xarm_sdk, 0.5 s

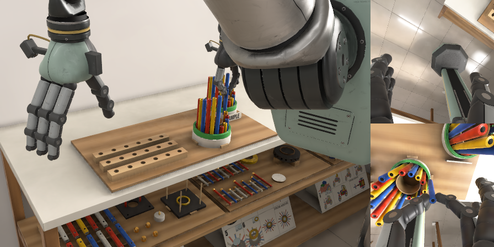R 412 -361 164, -2 -7 -100, -25 -96 7, 6, tips 0 -12 144, 23 78 145, 0 12 146, -23 78 145. L 389 290 324, 0 0 -100, 0 -100 0, 126, tips 0 76 145, 23 -74 147, 0 -74 147, -23 -74 147. Base. Camera -40 701 633, 43 -78 -46, -86 -51 5
right.set_servo_cartesian([411.8, -361.1, 164.4, 176.1, 0.0, -14.8])
right.set_gripper_position(43)
right.move_thumb(0.0, -12.4, 144.3)
right.move_index(23.0, 78.0, 145.2)
right.move_middle(0.0, 11.7, 145.7)
right.move_ring(-23.0, 78.2, 145.0)
left.set_servo_cartesian([388.7, 290.2, 323.6, 180.0, 0.1, 0.0])
left.set_gripper_position(850)
left.move_thumb(0.0, 75.7, 144.9)
left.move_index(23.0, -74.1, 146.5)
left.move_middle(0.0, -74.1, 146.5)
left.move_ring(-23.0, -74.1, 146.5)
base.move(0.0, 0.0, 0.0)

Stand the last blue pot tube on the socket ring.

right.set_servo_cartesian([412.2, -345.4, 141.2, 176.1, 0.0, -14.8])
right.set_gripper_position(0)
right.move_thumb(0.0, -3.7, 140.8)
right.move_index(23.0, 78.6, 144.9)
right.move_middle(0.0, -1.7, 140.3)
right.move_ring(-23.0, 78.5, 145.0)
left.set_servo_cartesian([388.9, 290.6, 323.4, 179.9, 0.1, 0.1])
base.move(0.1, 0.1, 0.0)
